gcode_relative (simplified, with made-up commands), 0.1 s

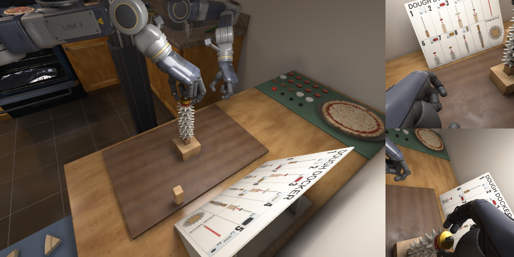R 520 -9 279, 0 0 -100, 66 76 0, 35, tips 15 22 124, 24 72 126, 6 71 125, -10 40 66, -22 40 59. L 440 192 158, 0 -41 -91, -100 0 0, 30, tips 16 -16 107, 16 -78 108, 6 -44 74, -10 -40 66, -22 -39 59. Base. Camera 878 -225 584, -57 39 -72, 55 84 2

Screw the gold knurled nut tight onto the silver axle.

T1 G91 G1 X0.0 Y0.0 Z0.0 A0.0 B0.0 C0.0 S34.9
T1 M100 (little) -0.4 -1.0 0.7
